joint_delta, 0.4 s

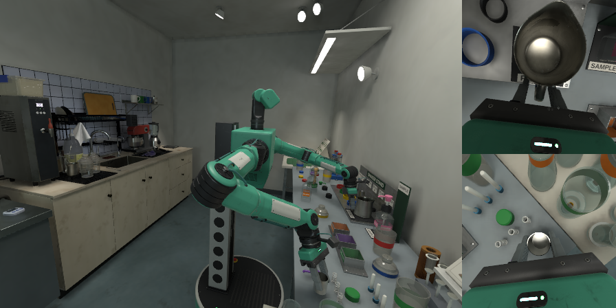R joints 78 97 -112 134 -142 61 -92, 373 -490 61, 35 -23 -91, -54 -84 0, 41. L joints 68 39 -80 96 63 -80 53, 639 189 72, 20 -1 -98, -7 -100 0, 41. Torso joints 637. Base. Camera 215 -1139 605, -25 95 -20, 96 27 4

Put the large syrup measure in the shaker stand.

R542514486510523518476494 L561511514535555453435501 B500500500
